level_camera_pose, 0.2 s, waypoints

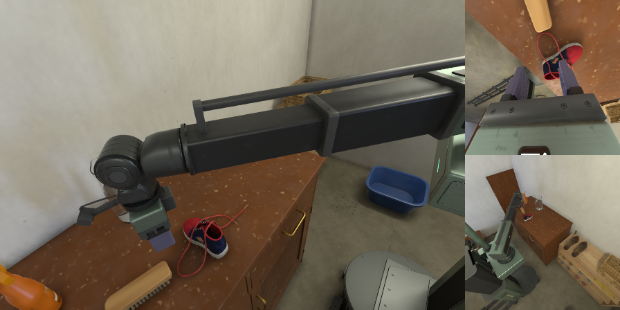R -189 380 261, 1 100 0, -45 1 89, 55. Camera 724, -6 61 79, 99 10 0
R453595315501600500455501589055

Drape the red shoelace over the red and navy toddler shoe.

done
